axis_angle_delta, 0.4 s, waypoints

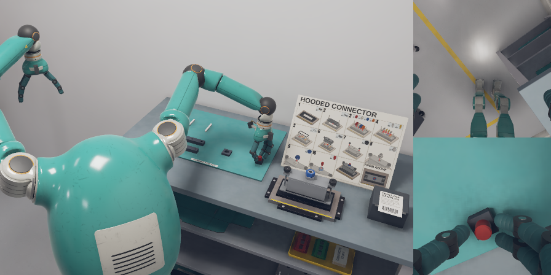R 114 -653 42, 0 0 -100, 26 -97 0, 26, tips 0 -22 145, 12 21 147, -12 21 147. L 552 98 274, 0 0 -100, 0 -100 0, 126, tips 0 75 145, 12 -74 147, -12 -74 147. Base. Camera -999 208 1031, 73 -40 -55, -46 -89 4

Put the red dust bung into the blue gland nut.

right position: 0.0 0.0 0.0; gripper: 1.3; thumb: 0.0 0.6 0.0; index: 0.0 -0.8 0.0; middle: 0.0 -0.8 0.0
